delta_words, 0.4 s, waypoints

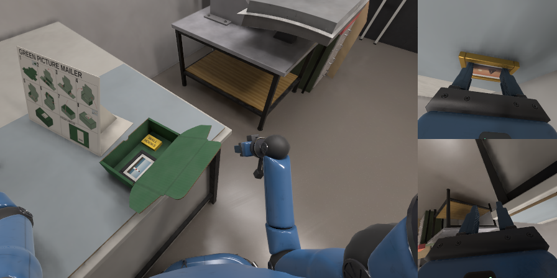R 133 652 438, -26 81 53, -96 -14 -25, 40. L -822 628 319, -43 88 21, -44 0 -90, 60. Base. Camera 663, 0 80 60, 100 0 0

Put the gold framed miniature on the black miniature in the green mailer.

R left 1 L right 54 down 8 near 20 tipnear 5 tipright 11 B500500500
